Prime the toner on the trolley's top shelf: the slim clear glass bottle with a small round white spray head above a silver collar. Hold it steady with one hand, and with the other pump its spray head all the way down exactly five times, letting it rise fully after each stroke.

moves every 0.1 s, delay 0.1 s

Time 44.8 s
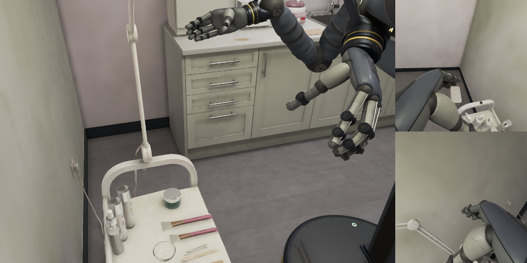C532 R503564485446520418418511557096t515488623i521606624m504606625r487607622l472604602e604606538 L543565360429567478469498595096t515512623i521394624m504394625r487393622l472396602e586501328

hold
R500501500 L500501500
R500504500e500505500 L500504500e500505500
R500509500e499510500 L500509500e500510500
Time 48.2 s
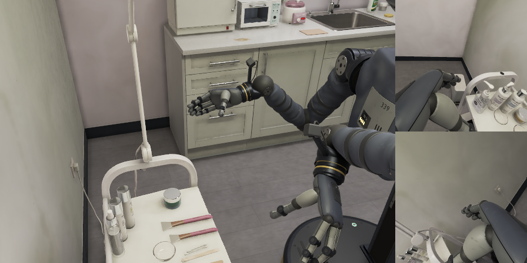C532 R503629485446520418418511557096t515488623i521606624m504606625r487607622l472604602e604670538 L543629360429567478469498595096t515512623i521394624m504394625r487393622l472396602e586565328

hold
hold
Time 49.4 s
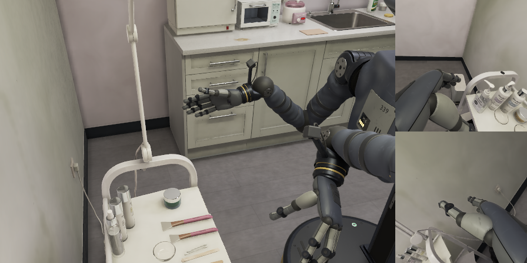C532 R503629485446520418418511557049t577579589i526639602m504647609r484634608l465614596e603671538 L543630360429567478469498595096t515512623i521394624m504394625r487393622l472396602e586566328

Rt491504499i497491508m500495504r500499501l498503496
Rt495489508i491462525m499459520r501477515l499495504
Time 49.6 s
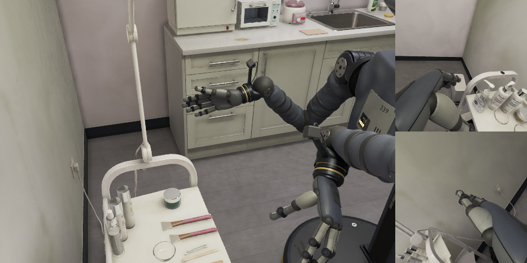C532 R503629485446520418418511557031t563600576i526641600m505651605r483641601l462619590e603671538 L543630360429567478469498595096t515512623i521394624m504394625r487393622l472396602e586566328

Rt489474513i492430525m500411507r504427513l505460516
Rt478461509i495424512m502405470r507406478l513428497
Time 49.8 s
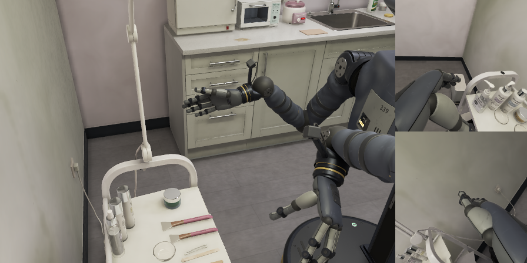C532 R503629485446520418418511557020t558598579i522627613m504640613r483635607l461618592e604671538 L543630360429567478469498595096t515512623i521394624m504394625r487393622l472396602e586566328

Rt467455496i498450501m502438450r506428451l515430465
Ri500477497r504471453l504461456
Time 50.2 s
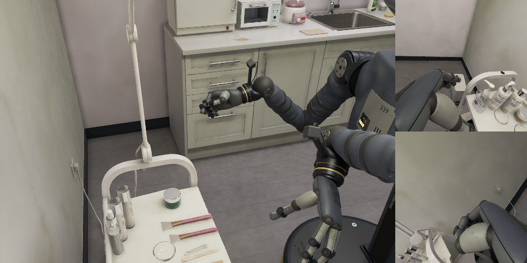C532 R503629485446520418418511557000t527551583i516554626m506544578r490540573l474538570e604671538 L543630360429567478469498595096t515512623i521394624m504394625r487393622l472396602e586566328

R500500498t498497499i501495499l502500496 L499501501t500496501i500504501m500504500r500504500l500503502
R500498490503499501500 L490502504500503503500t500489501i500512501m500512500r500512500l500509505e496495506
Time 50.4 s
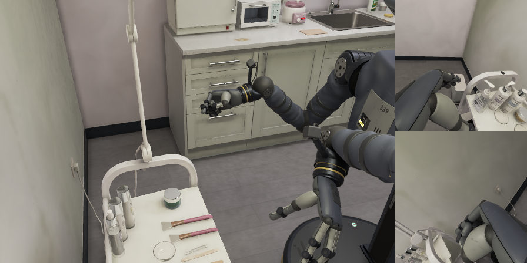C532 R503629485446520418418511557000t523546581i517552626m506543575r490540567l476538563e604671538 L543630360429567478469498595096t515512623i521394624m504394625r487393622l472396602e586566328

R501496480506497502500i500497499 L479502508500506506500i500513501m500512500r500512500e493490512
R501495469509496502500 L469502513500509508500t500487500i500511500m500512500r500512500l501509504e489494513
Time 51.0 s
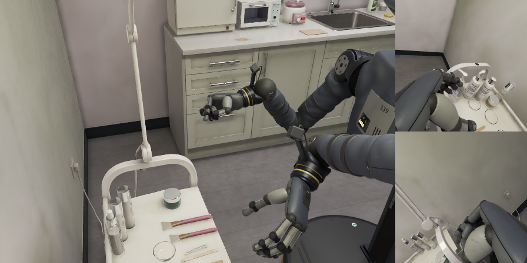C532 R504627467451532419414497551000t521544580i517547624m506543575r490540566l478538559e591670531 L524631368417555493488495599071t515495625i521409626m504407625r488410622l472408608e580565334

R495491459512494503500 L457496512501516510500t500505499i500499499m500503500
R493492458512494503500 L458494510501517510500t500497500i500502500m500503500
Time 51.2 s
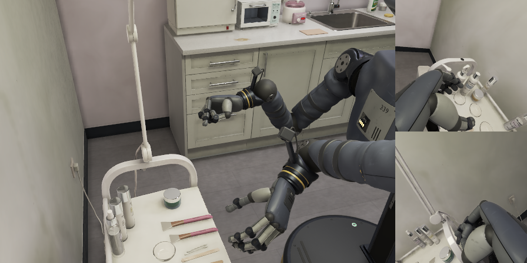C532 R503625458454539420412490546000t521544580i517547624m506543575r490540566l478538559e583668527 L514630371413549503500494600063t515490625i521413626m504410625r488411622l472410609e579567333

R491492459512494504500 L459493508500517509500t500507500i500498500m500501500
R489491459512494504500 L461492505500517507500i500499500
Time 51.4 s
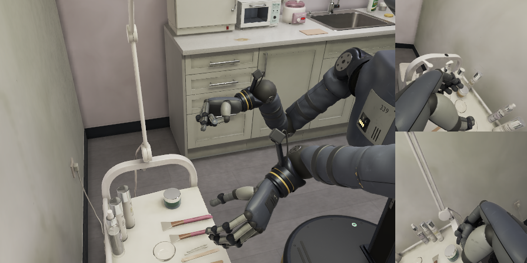C532 R501623449456545422410484541000t521544580i517547624m506543575r490540566l478538559e576666521 L505629374410542515513494599063t515490625i521413626m504412625r488411622l472410609e579568333

R488492460512494503500e469481477 L463490504500517506500
R486492461512494503500e471479477 L465489502500517506500
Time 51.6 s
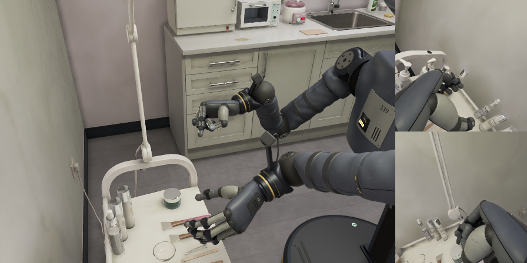C532 R499622439459551425409477535000t521544580i517547624m506543575r490540566l478538559e569662516 L496627376411537526526495596065t515492625i521413626m504412625r488411622l472410609e580569331

R484493461512494504500e470472483 L467489500500517505500
R483493461512494504500e468465489 L469489498499517503500
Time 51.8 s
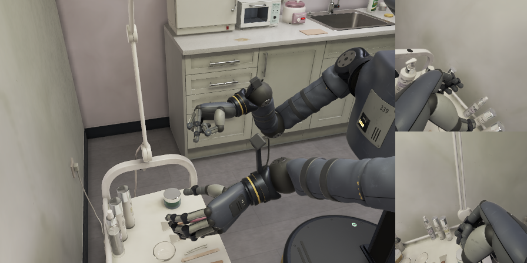C532 R496620431461557428408472528000t521544580i517547624m506543575r490540566l478538559e563658510 L488624377413533537538497592067t515494625i521412626m504412625r488411622l472410609e581570330

R481493463511495503500e468459491 L471488496498517502500
R478493464511495503500e474462485 L473488494497517501500
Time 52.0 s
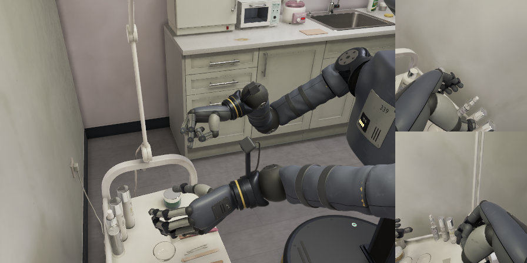C532 R492619422462563432408467521000t521544580i517547624m506543575r490540566l478538559e556650508 L481622377418531548550498586067t515494625i521412626m504412625r488411622l472410609e582571328

R476493465512494504500e480468477 L475489492496516500500e502499498
R475494465512494504500e484472473 L477491490495515498500e500497501
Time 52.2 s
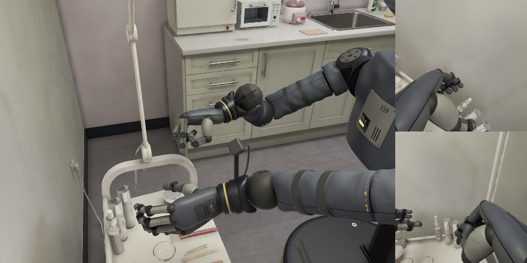C532 R487618414463568436408463515000t521544580i517547624m506543575r490540566l478538559e549641504 L475619377425532558561501579067t515494625i521412626m504412625r488411622l472410609e583572327

R473495467511494503500e487472472 L478492489494514497500e498498503
R471497469509495502500e491473471 L480494488493514496500e495497506
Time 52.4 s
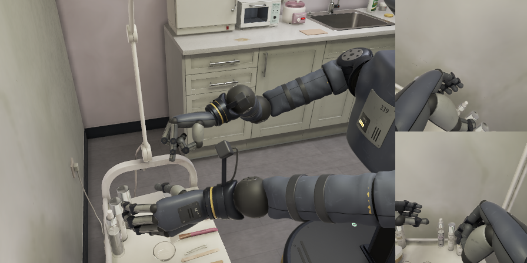C532 R482617406463572442409459506000t521544580i517547624m506543575r490540566l478538559e546635498 L470617375433535565570503571067t515494625i521412626m504412625r488411622l472410609e583571327

R469498471506497502500e494475470 L481496486492513494500e492496509
R468499473503499502500e495472473 L481499484491512493500
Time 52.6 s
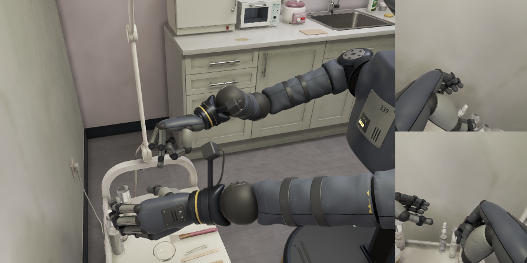C532 R476616399465576446409458500000t521544580i517547624m506543575r490540566l478538559e544628492 L466616373441540570578504563067t515494625i521412626m504412625r488411622l472410609e582570329

R467500476e495466477 L482504484489511492500
R468501481499500500500e496464480 L484512489489509491500e482508513
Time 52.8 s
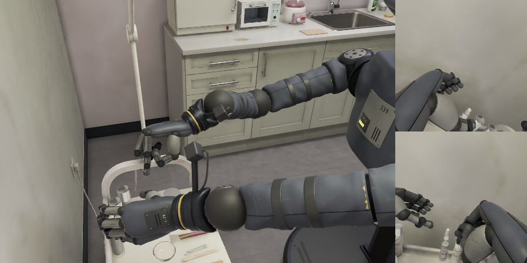C532 R469616393464578448410457497000t521544580i517547624m506543575r490540566l478538559e542622485 L462616369450548572583504555067t515494625i521412626m504412625r488411622l472410609e580570331

R471502487e499468480 L487518494489507491500e483513512
R478502491499500500500e502478484 L493519498491505493500
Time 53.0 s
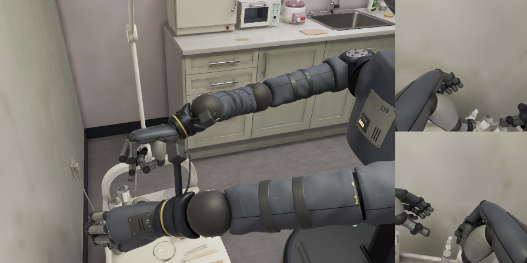C532 R461616389464578448410456497000t521544580i517547624m506543575r490540566l478538559e542614481 L459619366459557571588502548067t515494625i521412626m504412625r488411622l472410609e576572334

R486501494e502486486 L498513502494503496500
R493500498 L500506503
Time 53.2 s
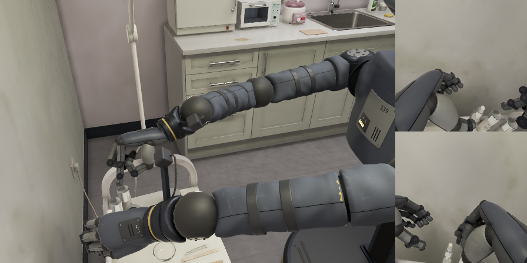C532 R456617386464578448410456497000t521544580i517547624m506543575r490540566l478538559e542608477 L457624365466565568590500544067t515494625i521412626m504412625r488411622l472410609e573575336

hold
L501500500500500500500
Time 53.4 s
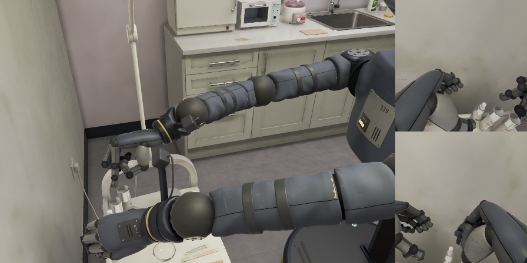C532 R454617386464577448410456497000t521544580i517547624m506543575r490540566l478538559e542606475 L457625366467567567590500543067t515494625i521412626m504412625r488411622l472410609e572574337

hold
L500502501t500497500i500503500m500504500r500504500l501503500
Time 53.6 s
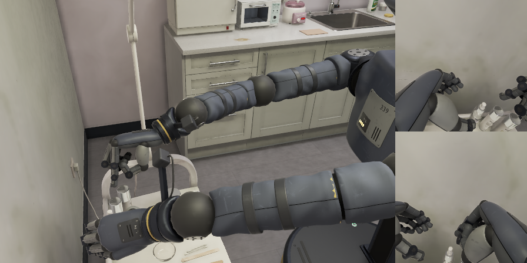C532 R454617386464577448410456497000t521544580i517547624m506543575r490540566l478538559e542606475 L457626366468567567590500543067t515494625i521412626m504412625r488411622l472410609e572574337

L497512505t500496500i500504500m500505500r500505500l501504500e496511500
R500502501e499497502 L494525510i500504500m500505500r500505500l500504500e492521501
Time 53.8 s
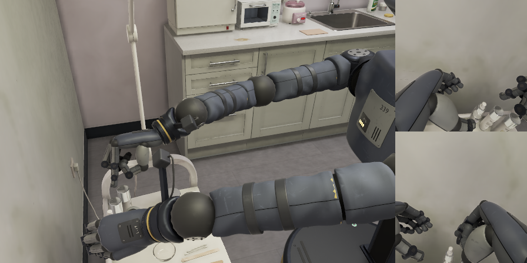C532 R454617386464577448410456497000t521544580i517547624m506543575r490540566l478538559e542607475 L457626366468567567590500543066t515494625i521413626m504413625r488412622l472411609e572575337

R499503500e499496503 L491536515t500496500i500504500m500505500r500505500l500505500e487528504
R499503501e499496502 L489540521t500496500i500504500m500505500r500505500l500505500e484532509
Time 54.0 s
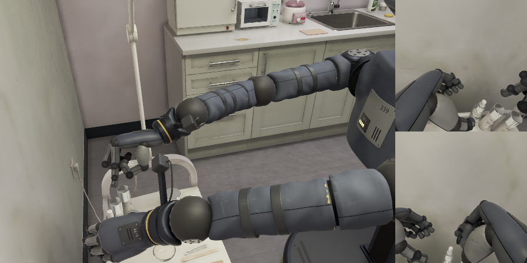C532 R454617386464577448410456497000t521544580i517547624m506543575r490540566l478538559e542606475 L456631368468567567590500543060t515491625i521416626m504417625r488416622l473414609e570579337

R499504501501499500500e499497502 L488536523500500500500i500505500m500505500r500505500l500505500e484530513
R499503501e499497501 L489528522t500496500i500505500m500505500r500505500l500504500e487524514
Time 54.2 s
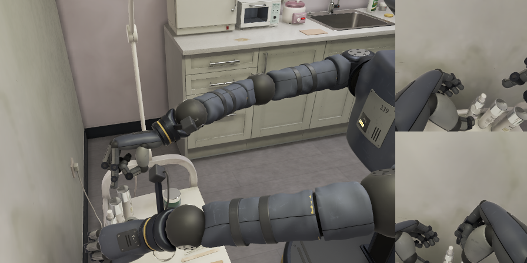C532 R454618386464577448410456497000t521544580i517547624m506543575r490540566l478538559e542605476 L453640373468567567590500543055t515489625i521418626m504420625r488419622l473418609e567586339

R499503501e499497500 L492518518t500496500i500505500m500505500r500505500l500505500
R500503501e499497502 L495510512t500496500i500505500m500505500r500505500l500505500
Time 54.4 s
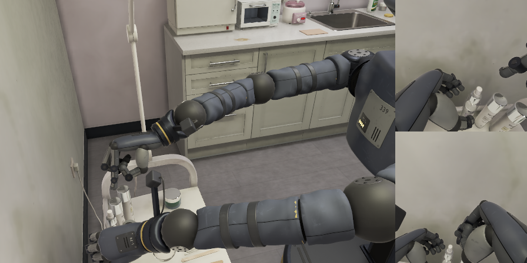C532 R454619386465578448410456496000t521544580i517547624m506543575r490540566l478538559e542605476 L451647378468567567590500543050t515487625i521421626m504423625r488422622l473420609e564592342

R500503501e499498501 L498504506t500496500i500505500m500505500r500505500l500505500
R500503501501499500500e499497501 L499501502t500495500i500506500m500505500r500505500l500505500
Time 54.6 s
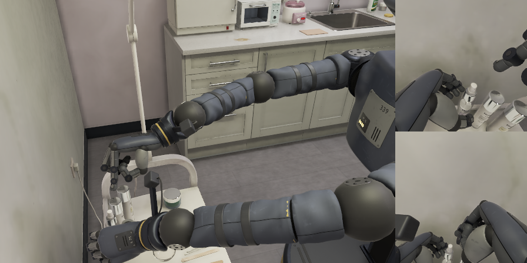C532 R454620386465578448410456496000t521544580i517547624m506543575r490540566l478538559e542604476 L449649380468567567590500543044t515484625i521424626m504426625r488425622l473424609e562594344

R500503500e500497501 Lt500495500i500506500m500505500r500505500l500505500
R500503500e500498501 Lt500495500i500506500m500505500r500505500l500505500
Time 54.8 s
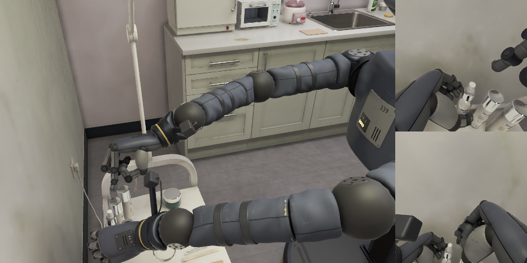C532 R454620386465578448410456495000t521544580i517547624m506543575r490540566l478538559e541603477 L449650381468567567590500543038t515482625i521428626m504429625r488428622l473427609e562594345

R500504500e500498501 Lt500495500i500506500m500505500r500505500l500505500
R499504501e499496500 Lt500494500i500506500m500505500r500505500l500505500
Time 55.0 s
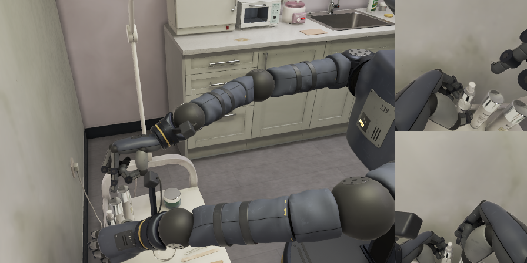C532 R454621386465578448410456495000t521544580i517547624m506543575r490540566l478538559e541603477 L449650381468567567590500543032t515479625i521431626m504432625r488431622l473430609e562594345

R499503501501500501500e500497501 Lt500494500i500506500m500505500r500505500l500505500
R499503501501499501500e500496502 Lt500497499i500502499m500501499r500507500l500506500
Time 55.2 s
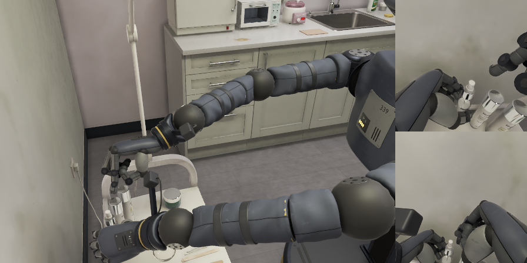C532 R453622387465578448410456495000t521544580i517547624m506543575r490540566l478538559e541602477 L449650381468567567590500543027t515477625i521435626m504435626r488434622l472433609e562594345

R500503501e499498501 Lt500493498i500503499m500501499
R499502501 Lt501488497i500505498m500502499
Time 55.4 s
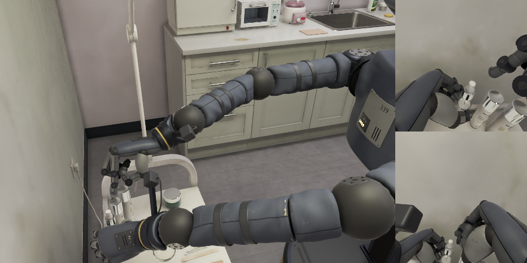C532 R453623387465578449411456494000t521544580i517547624m506543575r490540566l478538559e541601477 L449650381468567567590500543026t515477625i521436626m504436626r488438622l472437609e562594345

R500502500 Lt501486497i500506498m500503499
R500501500 Lt501488497i500507498
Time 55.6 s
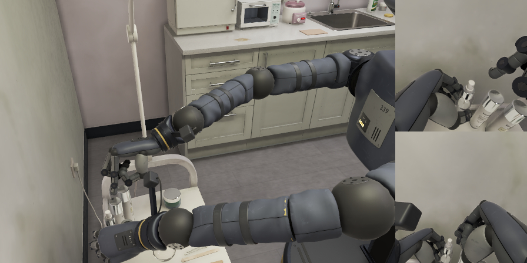C532 R453623387465578449411456494000t521544580i517547624m506543575r490540566l478538559e541602477 L449650381468567567590500543026t515476624i521435626m504435626r488441622l472439609e562594345

Lt501488497m500505498
Li499508498
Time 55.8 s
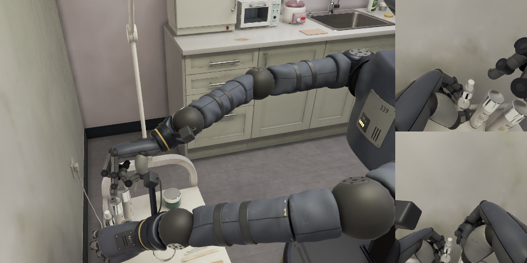C532 R453624387465578449411456494000t521544580i517547624m506543575r490540566l478538559e541602477 L449650381468567567590500543025t515475624i521435625m504435626r488441622l472439609e562594345

hold
hold
